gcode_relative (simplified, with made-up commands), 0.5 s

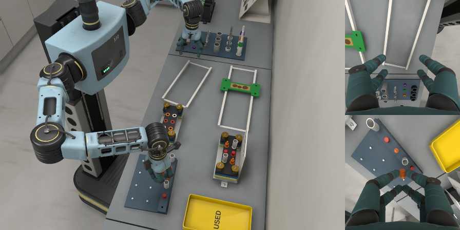R 483 -271 122, 1 0 -100, 92 -40 1, 9, tips 18 -12 131, 19 13 131, -19 7 129, -19 -7 129. L 296 355 171, 0 0 -100, -96 -27 0, 67, tips 19 41 131, 19 -41 131, -19 -41 131, -19 41 131. Base. Camera 798 -768 1115, -31 58 -75, 88 47 1

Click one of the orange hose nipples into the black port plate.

T1 G91 G1 X-50.2 Y109.2 Z-4.2 A0.2 B0.0 C9.8 S0.0
T2 G91 G1 X0.0 Y0.3 Z-0.1 A0.0 B0.0 C0.0 S67.6
